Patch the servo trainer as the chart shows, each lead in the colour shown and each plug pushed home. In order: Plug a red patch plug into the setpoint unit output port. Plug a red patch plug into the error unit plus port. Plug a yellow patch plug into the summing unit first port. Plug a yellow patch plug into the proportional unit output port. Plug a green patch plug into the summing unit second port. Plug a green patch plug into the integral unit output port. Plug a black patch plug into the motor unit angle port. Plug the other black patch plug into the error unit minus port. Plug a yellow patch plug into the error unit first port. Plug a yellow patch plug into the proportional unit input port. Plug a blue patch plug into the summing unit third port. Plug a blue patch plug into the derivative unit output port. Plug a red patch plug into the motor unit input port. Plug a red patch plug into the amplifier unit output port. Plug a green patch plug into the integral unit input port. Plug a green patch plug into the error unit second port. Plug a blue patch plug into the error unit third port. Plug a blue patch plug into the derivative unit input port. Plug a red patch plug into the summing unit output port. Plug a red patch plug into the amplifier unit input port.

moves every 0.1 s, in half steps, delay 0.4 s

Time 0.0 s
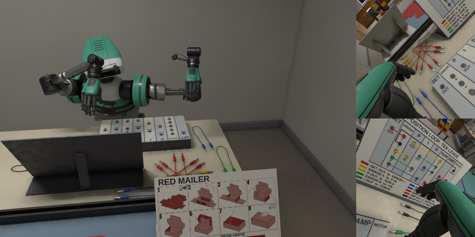C529 R404667578500600500490500401096t515488623i521606624m504606625r487607622l472604602e334658627 L515669621500600501511499599096t515512623i521394624m504394625r487393622l472396602e525693685

hold
Lm500502500
Li498500500m500519499r500511501l500502501
Li496500500m500544485r500542494l502524507
Li495500500m502554462r502563467l506554496
Lm502539457r503549448l507560468
Li498500500m502516470l505537455
Lr501503481l501510466
Lm500501494l500500486
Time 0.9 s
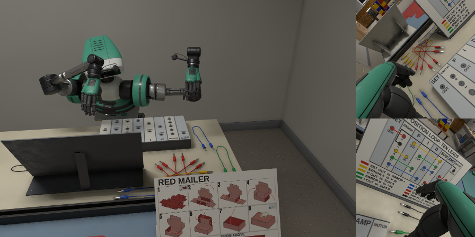C529 R403667578500600500490500401096t515488623i521606624m504606625r487607622l472604602e334658627 L515669621500600501511499599085t515512623i518395624m504429616r487425619l473412608e525693685

Lm500500496r500500498l500498495
Rm500498500 Lm500500497r500499496l500499497
Ri498500500m500481499r500489501l500498501
Ri496500500m500456485r500458494l502476507 Lr500500498
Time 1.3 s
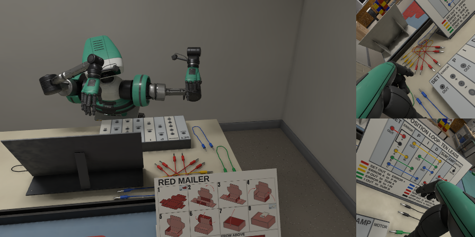C529 R404667578500600500490500401096t515488623i521606624m504606625r487607622l472604602e334658627 L515669621500600501511499599072t515512623i515395624m506456578r490460571l479462564e525693685

Ri495500500m502446462r502437467l506446496 Lr500500499
Rm502460457r503451448l507440468
Ri498500500m502484470l505463455
Rl501490466
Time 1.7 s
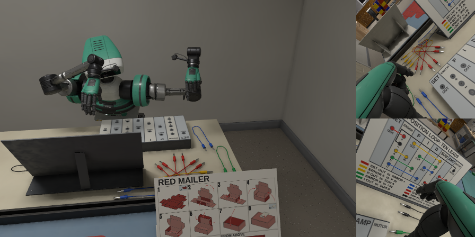C529 R404667578500600500490500401096t515488623i520606624m504593625r487598622l472602604e334658627 L515669621500600501511499599072t515512623i515394624m506456574r490460567l478461560e525693685

Rm500499494
Rm500500496r500500498l500502495
R500494503m500500497r500501496l501501497 L500494503
R500482503e497476511 L500484503e501488501
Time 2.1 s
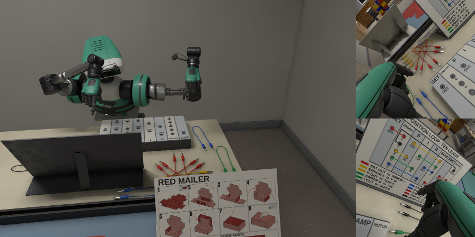C529 R404667578499600500490500401071t515488623i516605624m506544579r490540572l479537569e334658627 L515669621500600501511499599072t515512623i515394624m506456574r490460566l478461560e525693684

R500468506497500500500r500500498e496456518 L500470506497500500500e500474506
R500454506r500500499e496442524 L500458506e502462507
R500450506e502438524 L500452506e501454501
R500446503e504438525 L500448503e501450499
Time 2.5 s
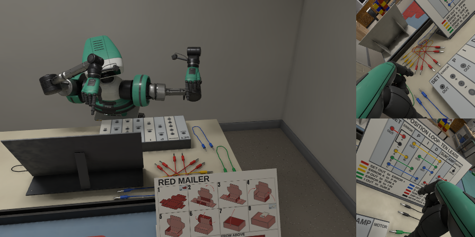C529 R404667578499600500490500401072t515488623i515606624m506544575r490540568l479539561e334658627 L515668621500600501511499599072t515512623i515394624m506456574r490460566l478461560e525693684

R500454500e503446520 L500454500e501454499
R499460499e502450518 L500458500e500456506
R500458500e501448520 L500458500e502454510
R499458501e502450518 L499458501e502454510
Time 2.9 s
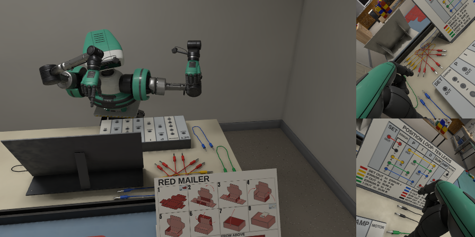C529 R404656579499600498490498401072t515488623i515606624m506544574r490540566l479539560e334646632 L515659622500600499511501599072t515512623i515394624m506456574r490460566l478461560e525685685

R500456500e505450518 L499456501e500454508
R500462500e503452517 L500460500e502458510
R500466500e502456516 L500464497e500460508
R500462497e503456514 L500462497e502460507
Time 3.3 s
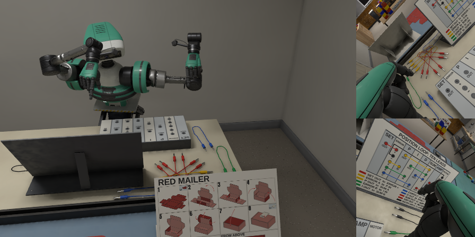C529 R404647579499600499490499401072t515488623i515606624m506544574r490540566l479539560e335635636 L515649622500600500511500599072t515512623i515394624m506456574r490460566l478461560e525675685

R500456497e506452517 L499456499e502454507
R500460500e505454515 L500460500e502456507
R500466500e505460513 L500466500e500462506
R500468500e503460511 L499466499e500462506
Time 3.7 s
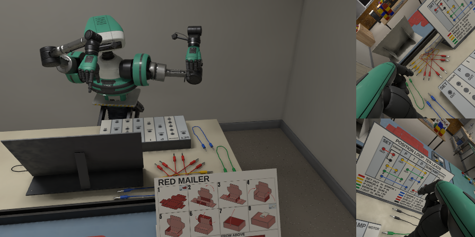C529 R404639579499600499490499401072t515488623i515606624m506544574r490540566l479539560e336625640 L515641622500600500511500599072t515512623i515394624m506456574r490460566l478461560e526666687

R500466497e505458513 L500464497e500458506
R498462496e505458513 L500462497500500500500e500458503
R499466499501500499500e506460511 L499464499e500460503
R499474499e503464508 L499472499e500468503
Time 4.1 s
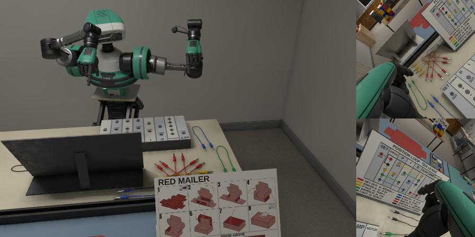C529 R404630579499600499490499401072t515488623i515606624m506544574r490540566l479539560e337615643 L515633622501600500511500599072t515512623i515394624m506456574r490460566l478461560e526656688

Re499472507 L500486497503500500500e499482501
R500496497500500500500 Le499494499
R500502497
L500500500
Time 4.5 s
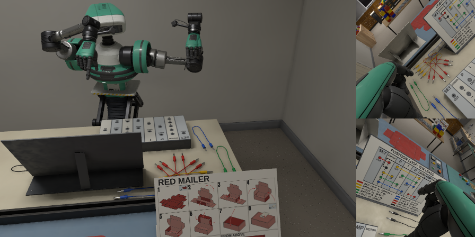C529 R404623579500600499490499401072t515488623i515606624m506544574r490540566l479539560e338606646 L515625621501600500511500599072t515512623i515394624m506456574r490460566l478461560e526648689

hold
hold
R492496503500494506500t500504501i500496501
R484498502500486511500t500510501i500491501
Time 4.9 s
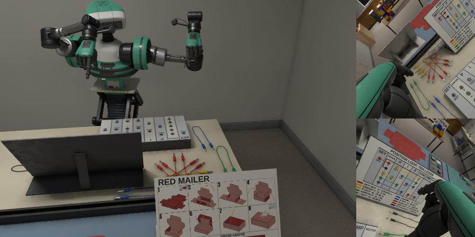C529 R404623578500600500490500401072t515488623i515606624m506544574r490540566l479539560e338603646 L515625621500600501511499599072t515512623i515394624m506456574r490460566l478461560e525646689

R475502501500478517500t500511501i500489501
R465504500501472520500t500511500i500487496
R458508501501470523500t500510495i500487489
R455512501499470524500t500512487i501487483
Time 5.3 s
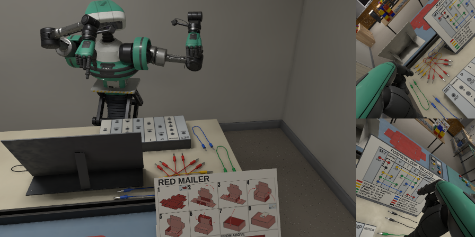C529 R402623578497600500493500400067t515490624i515602625m506544574r490540566l479539560e338602647 L515624621500600501511499599072t515512623i515394624m506456574r490460566l478461560e525646689

R450516500496470524500t501512483i501489487
R448518500495470523500t501509487i501490494
R441522502492470523500t501511494i501490499
R436526500492468523500t500510498i500495500
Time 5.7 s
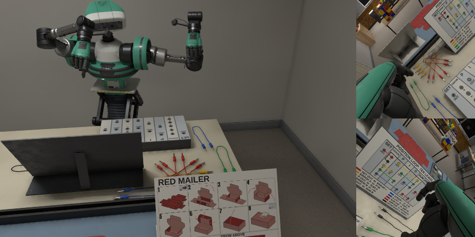C529 R394624578482598498513500401042t515506622i516583617m506544574r490540566l479539560e332603647 L515624621500600501511499599072t515512623i515394624m506456574r490460566l478461560e526646689

R432530502491468521500t500504500i500496500
R429534502491470521500
R425538501489470520500t500499500
R425538501489470517500t500503500
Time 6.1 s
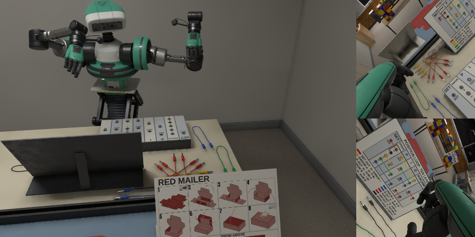C529 R382629577467593487535500406021t517520607i517570608m506544574r490540566l479539560e321605649 L515624621500600501511499599072t515512623i515394624m506456574r490460566l478461560e526646689

R432536502491474516500t500502500
R441532502490480513500t500502499i500497499m500500499r500500499l500500499
R449530501492482512500t501501500i500500499m501500500e456500544
R450528500490482510500i500501500m500500501e468450563
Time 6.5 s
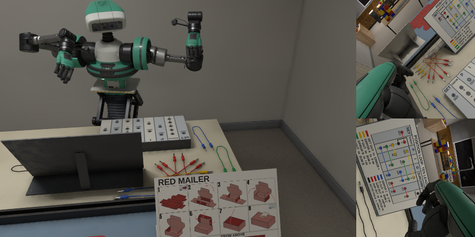C529 R366636577458586471555500417017t517523607i517568608m506544574r490540566l479539560e306610654 L515624621500600501511499599072t515512623i515394624m506456574r490460566l478461560e525646689

R450528500492484509500m500500501e485412577
R448528503493486507500e502404576
R445530503492486509500e515414569
R428538501489482509500e512434566
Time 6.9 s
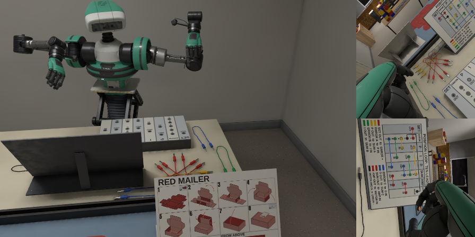C529 R354643576455579459568500427014t517526607i517567607m507544574r490540566l479539559e293615662 L515624621500600501511499599072t515512623i515394624m506456574r490460566l478461560e526646689

R428544501486482509500e487482548
R455530501l500500501
R484512502499496501500
hold
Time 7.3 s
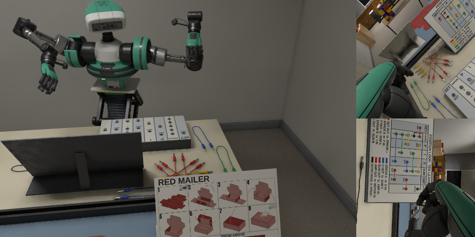C529 R341650576456572446578500437015t518526607i517568608m506544575r490540566l479539559e293594681 L515624621500600501511499599072t515512623i515394624m506456574r490460566l478461560e526646689

R503498500
hold
hold
hold
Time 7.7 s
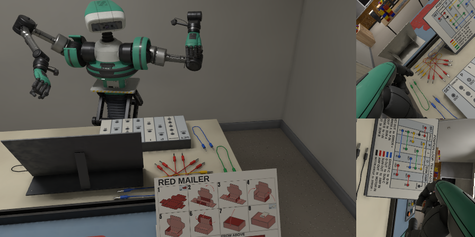C529 R335654576458569441581499441015t518526607i517568608m506544575r490540566l479539560e290595684 L515624621501600501511499599072t515512623i515394624m506456574r490460566l478461560e525645689

L500502497
L503510491500500503500
L504520484502500507500e497516492
L502530477502500510500e495522490
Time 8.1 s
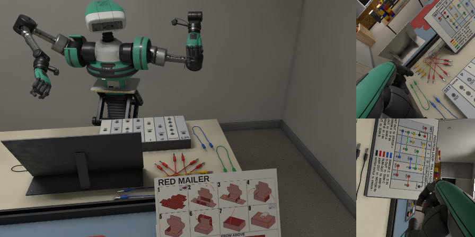C529 R336654576457569441581500441015t518526607i517568608m506544575r490540566l479539560e290595684 L515624621500600501511499599072t515512623i515394624m506456574r490460566l478461560e526645689

L501536470500502511500e494526489
L497546462502502513500e491534483
L492554454502504516500e489536479
L483562445503506517500e487538476
